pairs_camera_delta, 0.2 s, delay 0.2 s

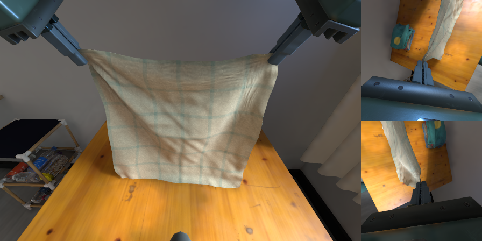R 182 -123 287, -21 43 88, 9 -89 46, 2. L -202 -126 300, 23 45 86, 2 88 -47, 2. Base. Head 0 36. Camera 1223, 0 -81 -59

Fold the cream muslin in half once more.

R: position x=+1 y=-3 z=+46 rotation rx=-1.4 ry=+0.0 rz=-0.1 grip=+1 | L: position x=+2 y=-4 z=+46 rotation rx=-1.6 ry=+0.1 rz=+0.0 grip=+1 | base forward=+0 left=+0 turn_left=+0.0 | head pan=+0.0 tilt=-0.1
